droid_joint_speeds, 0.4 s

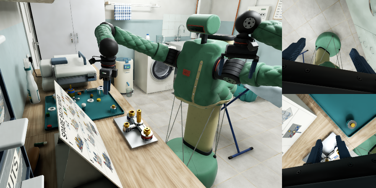R joints 116 31 -106 98 -74 86 -69, 792 -81 1038, 7 -7 -100, -75 -66 -1, 34. L joints 131 78 -90 136 -54 110 -85, 416 361 1157, -1 0 -100, 50 -86 0, 110. Torso joints 527. Base. Camera 1226 622 1384, -63 -66 -41, -73 68 2

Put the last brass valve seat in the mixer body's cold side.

[0.05, 0.26, -0.11, -0.01, -0.10, 0.10, 0.23, 0.69, 0.00, 0.01, 0.00, 0.00, -0.01, 0.00, 0.00, 0.00, 0.002, 0.000, 0.000, 0.000]
